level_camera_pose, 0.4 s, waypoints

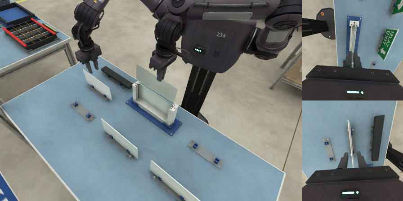R -272 592 683, 1 100 0, 64 0 77, 28. L 60 484 520, -4 100 4, -64 0 -77, 5. Base. Camera 762, 3 77 63, 100 -4 0
R432648421501600500564500577028 L515621380496600504436500423005 B500500500

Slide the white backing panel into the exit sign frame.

R428654422500600500564500577028 L515621380496600504436500423000
